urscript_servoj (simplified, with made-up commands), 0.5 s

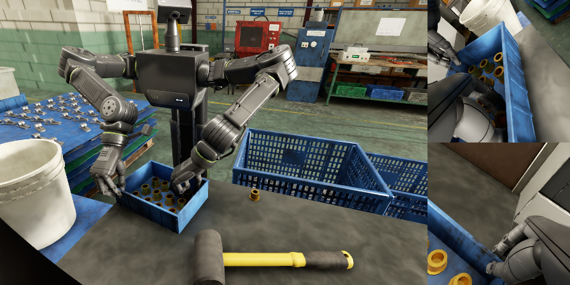R joints 102 -1 -113 71 -109 56 -89, 609 110 52, 1 18 -98, 100 -6 0, 0, tips 12 32 105, 17 44 106, 3 44 104, -11 41 103, -23 41 92. L joints -62 129 41 90 142 -47 -67, 527 260 25, -2 9 -100, -26 96 9, 23, tips 13 -22 104, 20 -56 105, 5 -57 106, -8 -35 47, -18 -36 42. Torso joints 718. Camera 940 448 424, -84 -24 -48, -29 96 3
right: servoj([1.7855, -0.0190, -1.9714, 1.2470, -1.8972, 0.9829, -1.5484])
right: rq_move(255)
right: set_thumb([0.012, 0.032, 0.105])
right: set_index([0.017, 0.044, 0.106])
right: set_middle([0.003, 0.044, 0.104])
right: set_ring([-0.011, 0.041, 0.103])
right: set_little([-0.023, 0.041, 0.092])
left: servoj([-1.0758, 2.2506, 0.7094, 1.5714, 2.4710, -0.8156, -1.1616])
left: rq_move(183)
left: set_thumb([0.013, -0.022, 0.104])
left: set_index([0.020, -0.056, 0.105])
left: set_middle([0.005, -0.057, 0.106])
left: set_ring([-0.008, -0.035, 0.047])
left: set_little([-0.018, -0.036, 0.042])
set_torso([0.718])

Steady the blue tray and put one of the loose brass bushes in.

right: servoj([1.7853, -0.0193, -1.9720, 1.2478, -1.8981, 0.9833, -1.5460])
right: set_thumb([0.012, 0.045, 0.100])
right: set_index([0.017, 0.037, 0.103])
right: set_ring([-0.010, 0.038, 0.101])
right: set_little([-0.023, 0.040, 0.092])
left: servoj([-0.9735, 2.2346, 0.6979, 1.5762, 2.4958, -0.8962, -1.1316])
left: rq_move(133)
left: set_thumb([0.013, -0.012, 0.104])
left: set_index([0.020, -0.067, 0.105])
left: set_middle([0.005, -0.067, 0.105])
left: set_little([-0.018, -0.035, 0.045])
